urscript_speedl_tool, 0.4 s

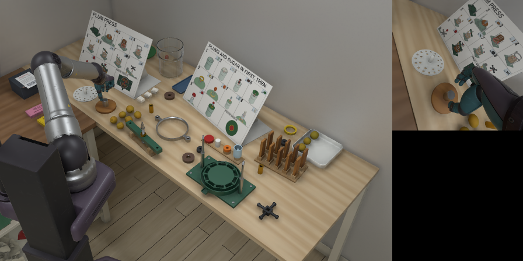R -414 1311 1643, 0 100 0, 10 0 100, 50, tips 15 14 124, 24 79 125, 6 79 125, -10 40 66, -22 39 60. Base. Camera 1391, 1 68 73, 100 -1 0

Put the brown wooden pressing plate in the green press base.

speedl(in_tool([-0.001, -0.001, 0.003, 0.01, 0.00, 0.00]), a=5)
rq_move(120)
set_thumb([0.000, 0.000, 0.000])
set_index([0.000, 0.000, 0.000])
set_middle([0.000, 0.000, 0.000])
set_ring([0.000, 0.000, 0.000])
set_little([0.000, 0.000, 0.000])
set_base([0.000, 0.000, 0.000])
